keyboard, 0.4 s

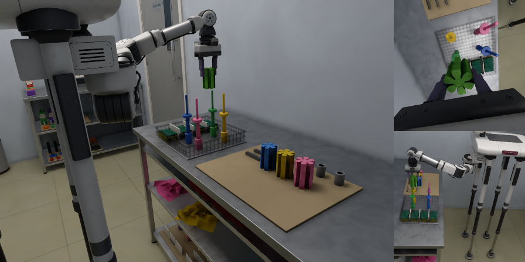R 44 157 1203, -1 100 1, -85 0 -52, 53. Base. Camera 471, -2 33 94, 100 5 0

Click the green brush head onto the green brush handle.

> d10 f18 w5 x13
